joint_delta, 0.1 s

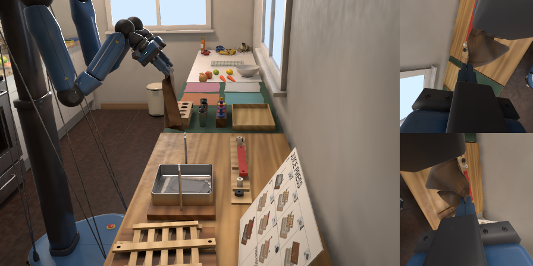R joints -31 3 137 -17 -101 -68, 475 -55 375, 66 6 -75, 75 -3 66, 3. L joints -25 0 138 -5 -95 -67, 475 53 374, 65 -21 -73, -75 -8 -65, 3. Torso joints 842. Base. Camera 652 -1465 709, -3 92 -40, 100 2 -3

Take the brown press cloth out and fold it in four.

R500499501500500500503 L498500500496499499497 B500500500
